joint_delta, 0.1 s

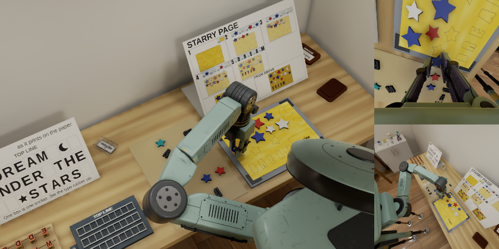R joints -63 109 73 127 65 92 3, 577 -33 908, 0 0 -100, -94 -34 0, 22. Torso joints 587. Base. Camera -101 448 2147, 54 -25 -80, -48 -88 -5

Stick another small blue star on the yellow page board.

R523496517501514486496494 B500500500
